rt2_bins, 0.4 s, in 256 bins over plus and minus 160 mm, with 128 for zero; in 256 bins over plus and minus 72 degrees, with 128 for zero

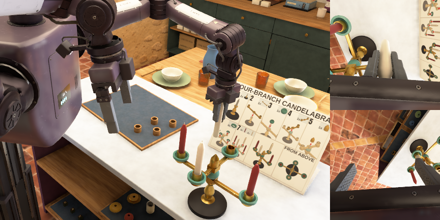R 298 -115 494, 20 0 -98, 0 100 0, 110. L 543 281 267, 0 0 -100, 75 66 0, 20. Base. Camera 446 -691 866, -8 85 -52, 99 13 6

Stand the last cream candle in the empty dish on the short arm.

0 128 127 128 128 128 128 0 159 82 156 128 128 128 254 128 128 128
